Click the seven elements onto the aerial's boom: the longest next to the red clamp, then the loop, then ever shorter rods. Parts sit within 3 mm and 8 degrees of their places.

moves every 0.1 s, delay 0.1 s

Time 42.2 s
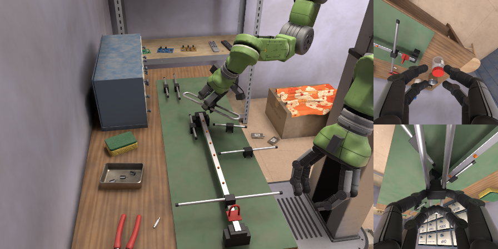C535 R516636479460585533437500423031t518478645i518525645m482504645r482496645e592594514 L560614356466591475559500419030t519523647i518477646m482478646r482522646e620587432

R506499433499479499500
R507499434499479500500
R507500434499479500500
R507499434499479500500
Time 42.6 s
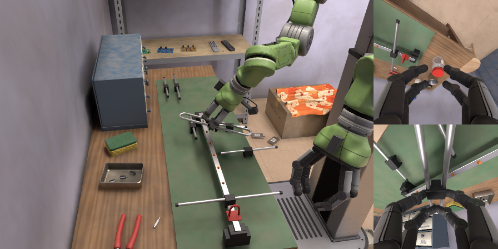C535 R517635451453586520462501408031t518478645i518525645m482504645r482496645e588590502 L560614356466591475559500419030t519523647i518477646m482478646r482522646e620587432

R507499433499479500500
R507499434499479500500
R506500436499480500500
R505501442498482500500
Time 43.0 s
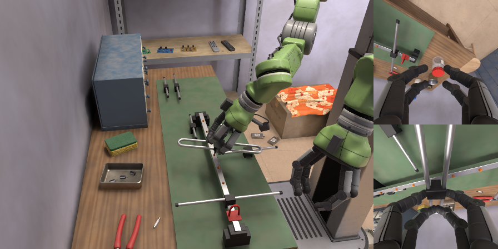C535 R518636423449586507490501401031t518478645i518525645m482504645r482496645e585582488 L560614356466591475559500419030t519523647i518477646m482478646r482522646e620587432

R505502452498485499500
R504505467499489499500
R503506481499493500500
R502505492499496500500
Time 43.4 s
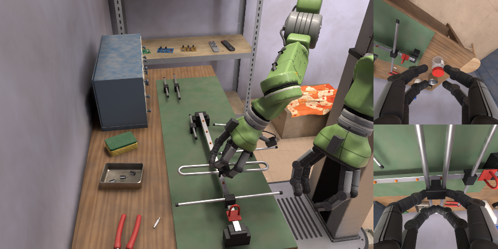C535 R519637402449586496510501401031t518478645i518525645m482504645r482496645e582572475 L560614356466591475559500419030t519523647i518477646m482478646r482522646e620587432

hold
hold
hold
hold
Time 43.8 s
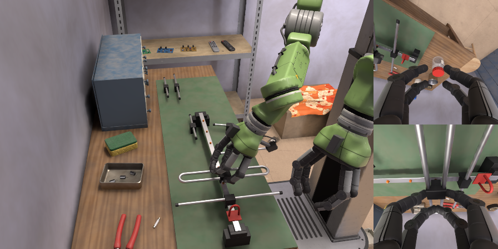C535 R519638400449586493514500401031t518478645i518525645m482504645r482496645e582571473 L560614356466591475559500419030t519523647i518477646m482478646r482522646e620587432

R500505501499499499500
R500510502
R500512502499499499500
R501511501
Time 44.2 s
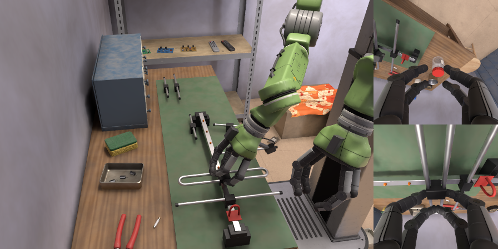C535 R519641400450586492514500401031t518478645i518525645m482504645r482496645e581571474 L560614356466591475559500419030t519523647i518477646m482478646r482522646e620587432

R500511501
R499512500
R498514500
R497517501
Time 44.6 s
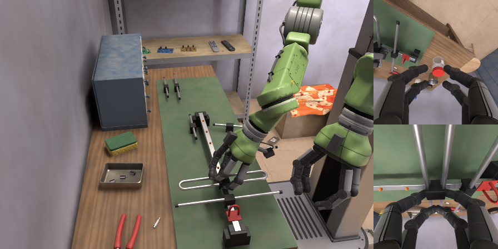C535 R519644399450586491515499401030t518477645i518523645m482504645r482496645e580569472 L561614356465590475559500419030t519523647i518477646m482478646r482522646e620587432

R497517502t500539478i500448466
hold
R499509504i500450469
R501502504
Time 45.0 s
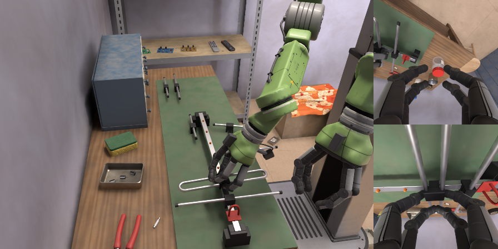C535 R518645399451587491515499401030t518475645i518521643m482504645r482496645e579565469 L561614356465590475559500419030t519523647i518477646m482478646r482522646e620587432

R501497504
R502493503
R502493503i500449467
hold
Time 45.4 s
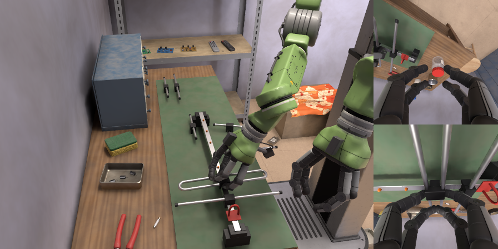C535 R519644399451587491515499401031t518476645i518523644m482504645r482496645e580570473 L560614355466591475559500419030t519523647i518477646m482478646r482522646e620587431

hold
hold
hold
hold
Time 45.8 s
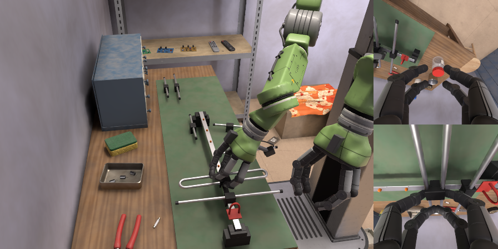C535 R519644399450586491515498401031t518476645i518523644m482504645r482496645e581571474 L560614356466591475559500419030t519523647i518477646m482478646r482522646e620587432

hold
hold
R501500502t500531486i500458478m500460469r500539469
R501502502t500511496i500484495m500484492r500516492
Rt500499500i500500501m500500501r500500501
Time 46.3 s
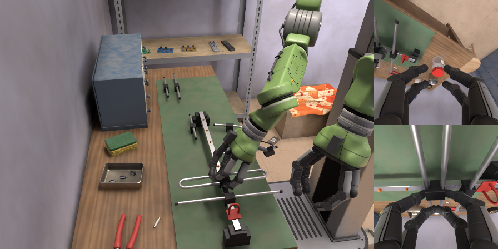C535 R519644399450586491515498401031t518476645i518523644m482504645r482496645e581570474 L560614356466591475559500419030t519523647i518477646m482478646r482522646e620587432

Rt500499500i500501500m500501500r500499500
Rt500499500i500501500m500501499r500499499
Rt500499500i500501500m500501499r500499499
R501499501t500494500i500504500m500506499r500494499
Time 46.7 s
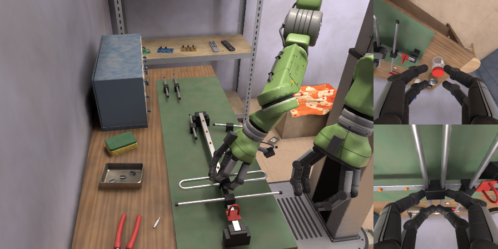C535 R519644400450586491515499401036t518474645i518526645m482507646r482493646e581570473 L560614356466591475559500419030t519523647i518477646m482478646r482522646e620587432

Rt500489501i500512501m500517501r500483501
Rt500491501m500522501r500478501
Rt500496501i500506501m500518501r500481501
Rt500501500i500500501m500511500
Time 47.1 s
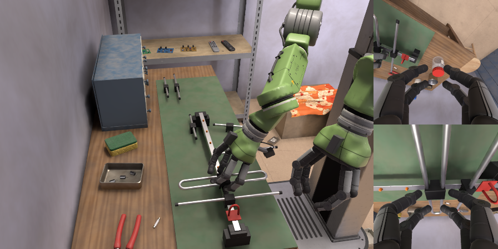C535 R519644400450586491515499401055t518464646i518535646m482521647r482479647e581570473 L560614356466591475559500419030t519523647i518477646m482478646r482522646e620587432

Rt500503500i500497500
Rt501504500i500496500
hold
Rt500502500i500498500
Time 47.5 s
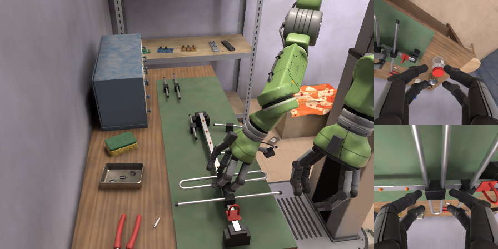C535 R519644400450586491515499401052t518466646i518534646m482532647r482468647e581570473 L560614356466591475559500419030t519523647i518477646m482478646r482522646e620587432

R500497502t500502500i500498500m500497500r500503500
R499487508500502500500t500505500i500493500m500495500r500505500
R497477518499505499500i500495500m500495500r500505500
R492475536499511499500t500505500i500495500m500495500r500505500
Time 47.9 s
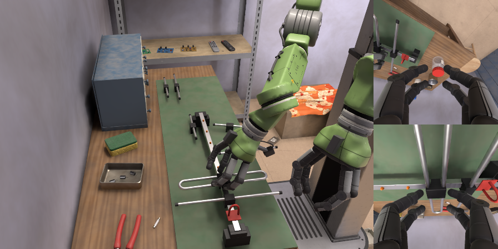C535 R519643401450586492514499401045t519470647i518531646m482530647r482470647e581571474 L560614356466591475559500419030t519523647i518477646m482478646r482522646e620587432

R487481554498516498500t500505500i500502500m500495500r500505500
R485488563498519497500t500504499i500493498m500493498r500507498
R484494566498520497500t500516495i500475492m500477492r500524492
R484498566499521497500t500501500i500496500m500500501r500500501
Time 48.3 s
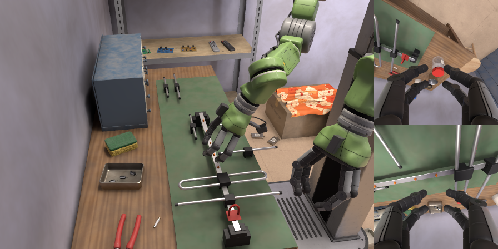C535 R515635420452588499495495400035t519476646i518527646m482523646r482477646e583582488 L560614356466591475559500419030t519523647i518477646m482478646r482522646e620587432

R484500566499521497500t500507499i500493499m500492498r500508498
R484500566498521497500t500493503i500510504m500511504r500489504
R484500567498521497500r500492502
R484501567499521498500m500508502
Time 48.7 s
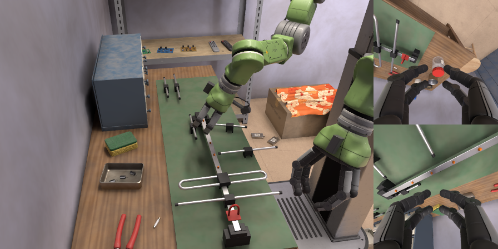C535 R509634447457590509466493406018t519483645i518517645m482515645r482485645e584588501 L560614356466591475559500419030t519523647i518477646m482478646r482522646e620587432

R484500566499521499500t500498500
R484500566500521499500
R484500566500521500500
R484500566501521501500
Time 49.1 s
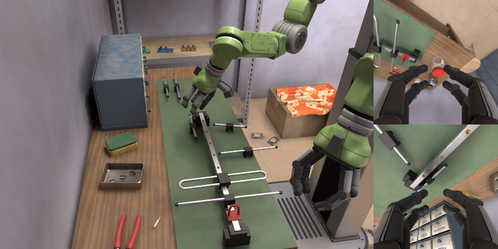C535 R503634475464591518440492420030t519477647i518523647m482523647r482477647e585591512 L560614356466591475559500419030t519523647i518477646m482478646r482522646e620587432

R484501567501521501500
R484501567501521501500
R484500566501520502500
R484500566501520502500
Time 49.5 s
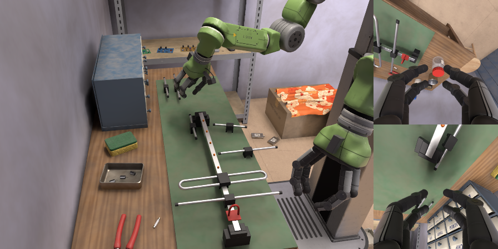C535 R497635502470591528420491441030t519477646i518523647m482523647r482477647e584592519 L560614356466591475559500419030t519523647i518477646m482478646r482522646e620587432

R484500565501521502500
R484500564502520502500
R485501562502519502500
R487502554501517502500
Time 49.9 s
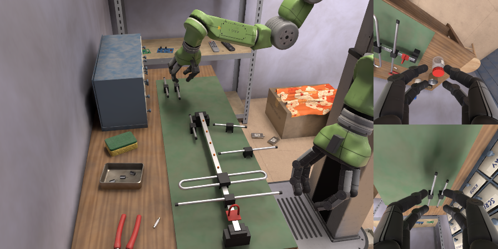C535 R492635529477590536406490466030t519477646i518523647m482523647r482477647e580592524 L560614356466591475559500419030t519523647i518477646m482478646r482522646e620587432

R490504543501514502500
R494510528501509501500
R497516515501504501500
R498517507
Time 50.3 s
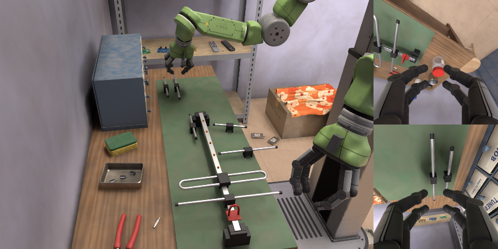C535 R488637548483590541402488485030t519477646i518523647m482523647r482477647e575590527 L560614356466591475559500419030t519523647i518477646m482478646r482522646e620587432

R499516504
R500509502
R501503501
R501500501
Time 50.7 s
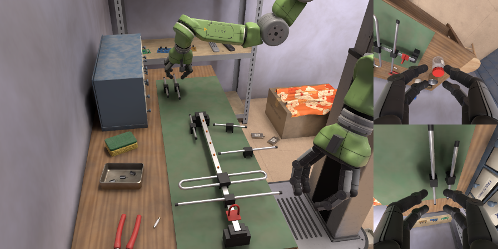C535 R487644550483589542402488486030t519477646i518523647m482523647r482477647e575590528 L560614356466591475559500419030t519523647i518477646m482478646r482522646e620587432

hold
hold
hold
R500509502
R500518504500501500500
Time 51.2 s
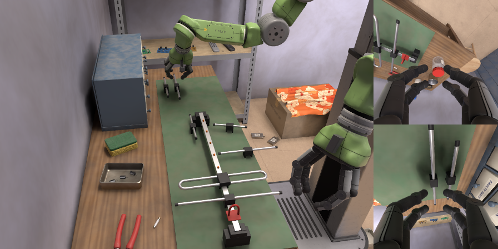C535 R487644550483589542402488486030t519477646i518523647m482523647r482477647e575590528 L560614356466591475559500419030t519523647i518477646m482478646r482522646e620587432

R500522505
R499520505
R499515503
R500510502
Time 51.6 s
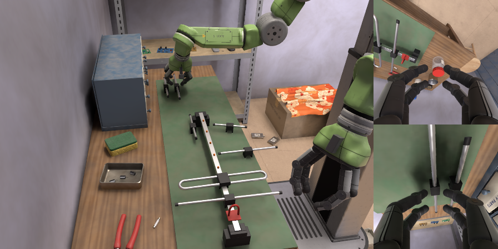C535 R487653552484589542402488487030t519477646i518523647m482523647r482477647e574590528 L560614356466591475559500419030t519523647i518477646m482478646r482522646e620587432

R501505501
hold
hold
Rt500502500i500497500m500497500r500503500
Rt500505500i500495500m500495500r500505500
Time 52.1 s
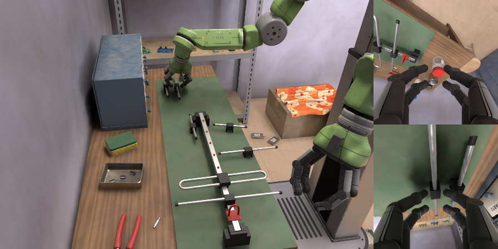C535 R487655552483589542402488487030t519477646i518523647m482523647r482477647e574590529 L560614356466591475559500419030t519523647i518477646m482478646r482522646e620587432

Ri500495500m500495500r500506500
Rt500505500i500495500m500495500r500506500
Rt500505500i500495500m500495500r500506500
Rt500505500i500495500m500495500r500506500
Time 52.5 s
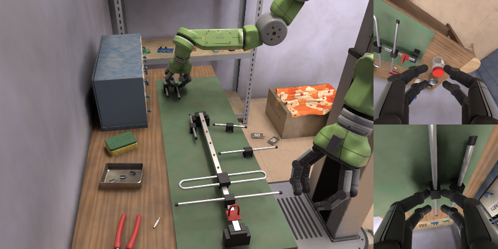C535 R487655552483589542402488487020t519482646i518518647m482518647r482483647e574590529 L560614356466591475559500419030t519523647i518477646m482478646r482522646e620587432

Rt500499500i500499500m500495500r500506500
Rm500495500r500506500
Rm500495500r500506500
Rm500495500r500506500
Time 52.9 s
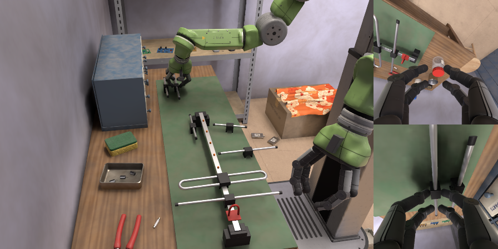C535 R487655552483589542402488487019t519482647i518517647m482511647r482491647e574590529 L560614356466591475559500419030t519523647i518477646m482478646r482522646e620587432

Rm500495500
Rt500501499i500497499m500499499r500502499
Rt500517493i500475489m500478488r500523487
Rt500531483i500457472m500460470r500540468
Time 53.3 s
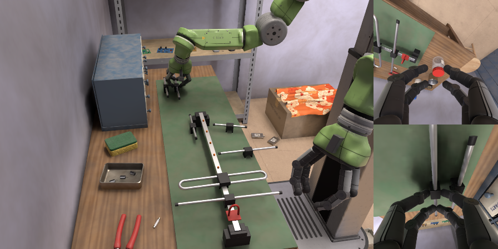C535 R487655552483589542402488487018t519483646i518516647m482508647r482495647e574590529 L560614356466591475559500419030t519523647i518477646m482478646r482522646e620587432

Rt500540473i500449457m500452454r500548452
Rm500453455r500547453
Rt500538474m500453456
Rr500547454
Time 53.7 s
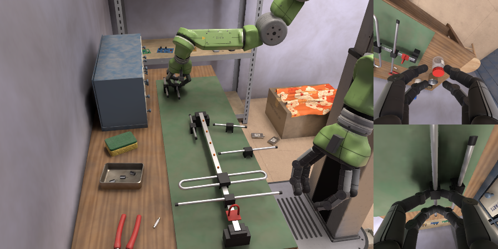C535 R487655552483589542402488487013t519486645i518514646m482505645r482497645e574590529 L560614356466591475559500419030t519523647i518477646m482478646r482522646e620587432

hold
R501497500
R501486498500499500500
R503473493500497500500
R507464478500493500500
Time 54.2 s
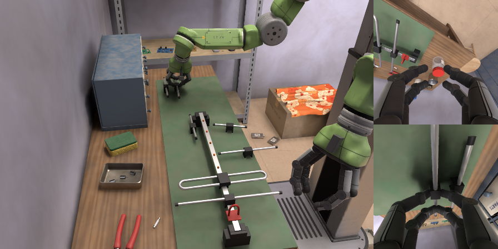C535 R487653552483589542402488486013t519486645i518514646m482505645r482497645e574590528 L560614356466591475559500419030t519523647i518477646m482478646r482522646e620587432

R511463463501488500500
R514471450501483499500
R516482443501481499500
R517490440500480499500
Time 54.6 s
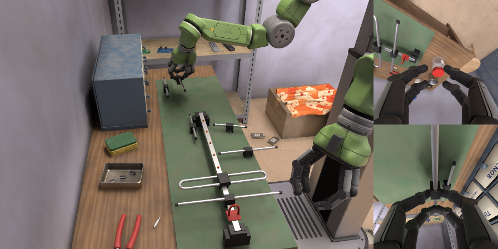C535 R490639538476589539405488470013t519486645i518514646m482505645r482497645e580592525 L560614356466591475559500419030t519523647i518477646m482478646r482522646e620587432

R517495440500480499500
R517498439500480499500
R517500439500480499500
R517500439500479499500
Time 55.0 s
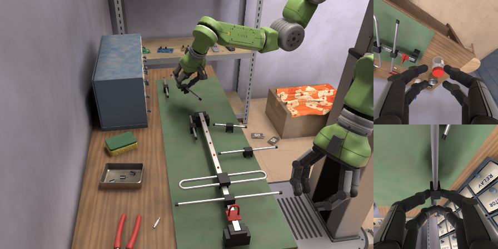C535 R495636512467589532417489445013t519486645i518514646m482505645r482497645e586593521 L560614356466591475559500419030t519523647i518477646m482478646r482522646e620587432

R517500439500479499500
R517500439500479499500
R517500440500479499500
R517500440500479499500
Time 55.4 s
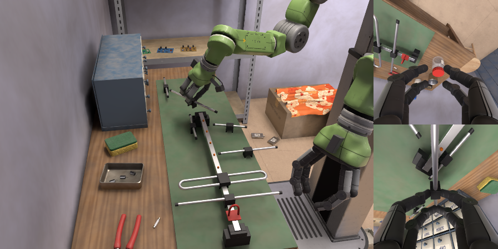C535 R501636486460589522437491423013t519486645i518514646m482505645r482497645e588593517 L560614356466591475559500419030t519523647i518477646m482478646r482522646e620587432

R516500439500479500500
R516500439500479500500
R517499440500479499500
R517499440499480499500
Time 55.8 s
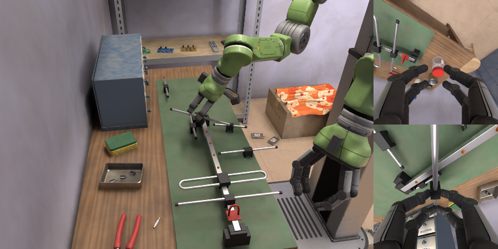C535 R506636460455589511462493408013t519486645i518514646m482505645r482497645e587591509 L560614356466591475559500419030t519523647i518477646m482478646r482522646e620587432

R516499440499480500500
R516499440500479500500
R516500442500479500500
R514501449500482499500
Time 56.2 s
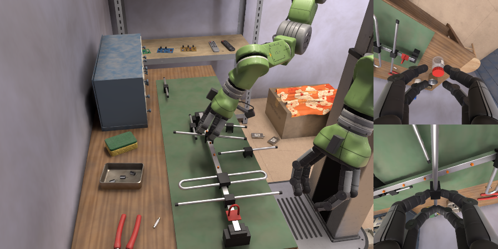C535 R511636438454589500486493401013t519486645i518514646m482505645r482497645e585587499 L560614356466591475559500419030t519523647i518477646m482478646r482522646e620587432

R512503458499485499500
R508505472499490500500
R505507485499494500500
R502504494
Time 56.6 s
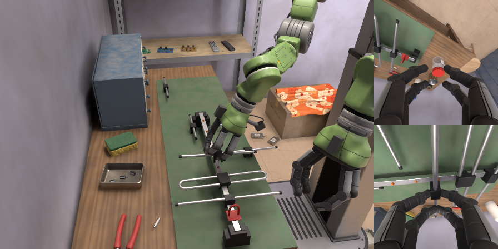C535 R516638416456589490511494401013t519486645i518514646m482505645r482497645e583582489 L560614356466591475559500419030t519523647i518477646m482478646r482522646e620587432

hold
hold
hold
hold
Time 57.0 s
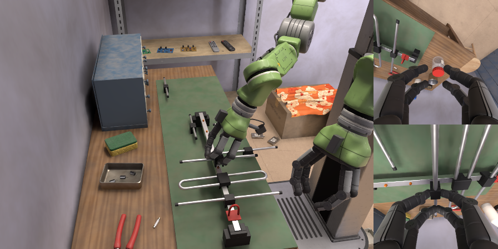C535 R517639414457589488513494401013t519486645i518514646m482505645r482497645e583582489 L560614356466591475559500419030t519523647i518477646m482478646r482522646e620587432

hold
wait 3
R500505502501498500500
R500511502
R500513502501498500500
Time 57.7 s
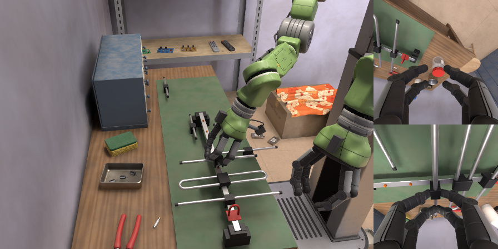C535 R516641415457590489515495401013t519486645i518514646m482505645r482497645e582582489 L560614356466591475559500419030t519523647i518477646m482478646r482522646e620587432

R501511501
R500511501
R499513501
R498514501t499537476i501449458
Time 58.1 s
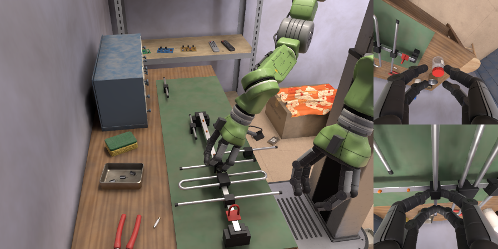C535 R516645414457590488516495401012t519486645i518514646m482505645r482497645e582581488 L560614356466591475559500419030t519523647i518477646m482478646r482522646e620587432

R498517501
R498517501
R497516502
R498510502
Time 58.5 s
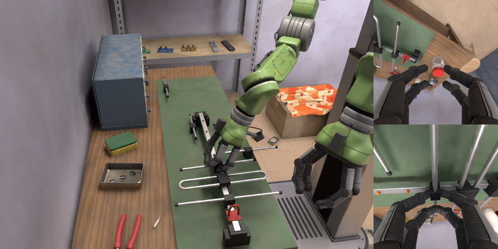C535 R516646414457590488516494401012t518485645i518513645m482505645r482497645e581580487 L561614357465590475559500419030t519523647i518477646m482478646r482522646e620587432

R500504503
R500499503
R501495502
R501494502
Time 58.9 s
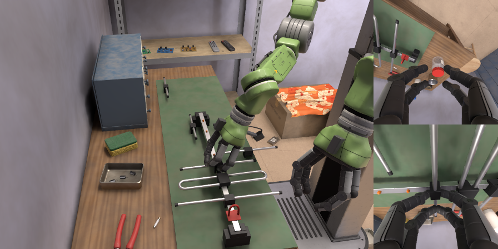C535 R516646414458590489516495401013t518485645i518514645m482505645r482497645e582581488 L560614355466591475559500419030t519523647i518477646m482478646r482522646e620587432

hold
hold
R501497502500500501500
hold
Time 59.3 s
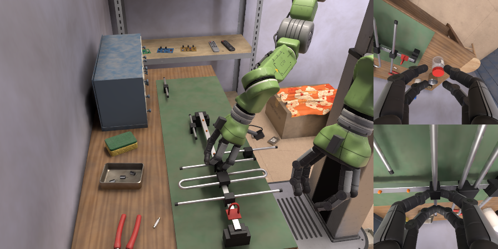C535 R516644414457590488516495401013t518485645i518514645m482505645r482497645e582582488 L560614356466591475559500419030t519523647i518477646m482478646r482522646e620587432

hold
hold
hold
R500501502t500521490i500469484m500472482r500529481
R500503502t500499500i500499500m500499500r500501500
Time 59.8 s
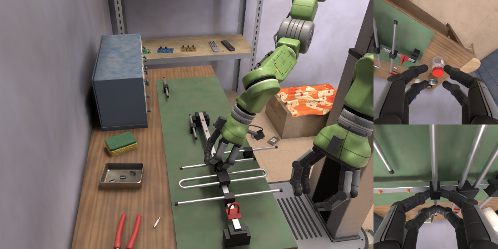C535 R516644414457589488516495401013t518485645i518514645m482505645r482497645e582582488 L560614356466591475559500419030t519523647i518477646m482478646r482522646e620587432

R501503502i500501500m500501500r500499500
Rt500499500m500501500r500499500
Rt500499499i500500499m500501499r500499499
Rt500498499i500501499m500501499r500499499
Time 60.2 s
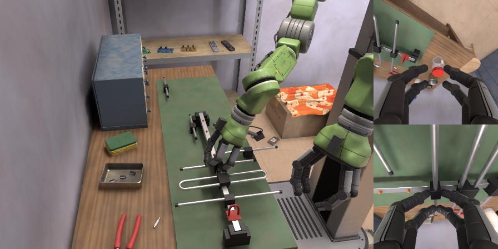C535 R516645415457589488516495401018t518483646i518517646m482508646r482494646e582582488 L560614356466591475559500419030t519523647i518477646m482478646r482522646e620587432

Rt500492500i500507500m500511500r500489500
R501497502t500492501i500508500m500513501r500484500
R505486505t500496501i500509501m500512501r500486501
R511475510t500500501i500508501
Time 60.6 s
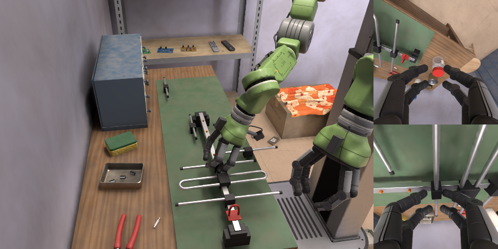C535 R517645415457590489516495401031t518475646i518522646m482518646r482483646e582582489 L560614356466591475559500419030t519523647i518477646m482478646r482522646e620587432

R525473524501500500500t500502501i500500501
R537479538502500500500i500497500
R545488546503500499500r500499500
R546495546503501499500
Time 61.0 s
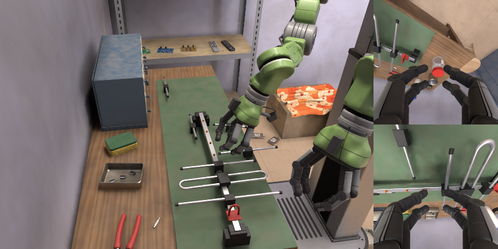C535 R528635426457590489516496401032t518477647i518525647m482523646r482478646e589588498 L560614356466591475559500419030t519523647i518477646m482478646r482522646e620587432

R541501541503501500500
R534504534
R522509523502500500500
R511514513
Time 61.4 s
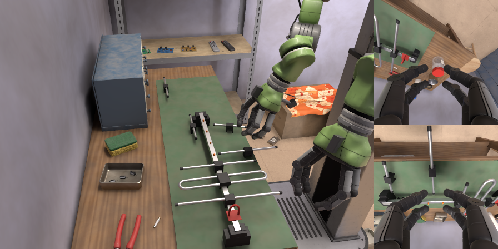C535 R545635441457590492516499401031t518477647i518524646m482523646r482477647e600593514 L560614356466591475559500419030t519523647i518477646m482478646r482522646e620587432

R503517505
R499516501
R499510501
hold
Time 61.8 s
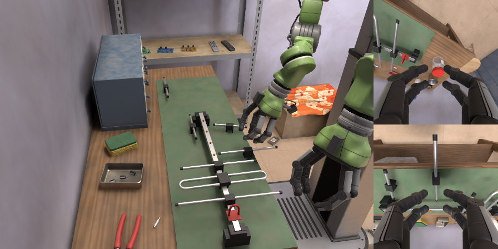C535 R546642442457590493516500401030t518477647i518524646m482523646r482477647e601594518 L560614356466591475559500419030t519523647i518477646m482478646r482522646e620587432

hold
hold
hold
R499511499500500499500
R497521498
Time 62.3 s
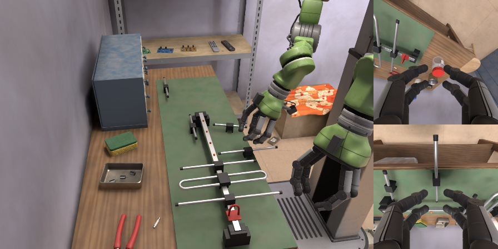C535 R546643442457590493516500401030t518477647i518524646m482523646r482477647e601594518 L560614356466591475559500419030t519523647i518477646m482478646r482522646e620587432

R496525499
R496521499
R497517500
R498511500
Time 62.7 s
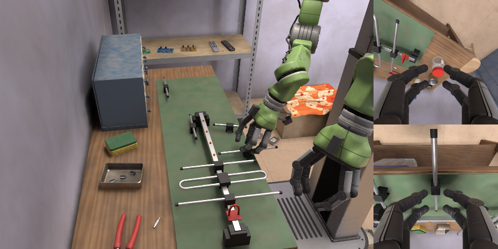C535 R544653442458591494516500401030t518477647i518524646m482523646r482477647e601595517 L560614356466591475559500419030t519523647i518477646m482478646r482522646e620587432

R499506501
hold
R501500502
Rt500503500i500498500m500498500r500503500
